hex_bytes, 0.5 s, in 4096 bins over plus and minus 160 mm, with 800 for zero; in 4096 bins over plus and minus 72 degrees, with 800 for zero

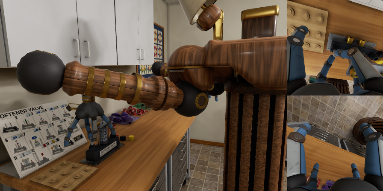R 491 278 1561, 0 100 0, -70 0 -72, 195, tips 0 -110 179, 109 0 179, 0 109 179, -109 0 179. L -263 339 886, 0 100 0, -55 0 83, 9, tips 0 14 178, 116 0 176, 0 -15 178, -116 0 177. Base. Camera 1411, 0 15 99, 100 3 0

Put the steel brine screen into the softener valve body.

8008008008008008000008008008008008008008008008008008008008038028FA8028007F9FFF8008258157FB80080C8007BF82D800800800800800800
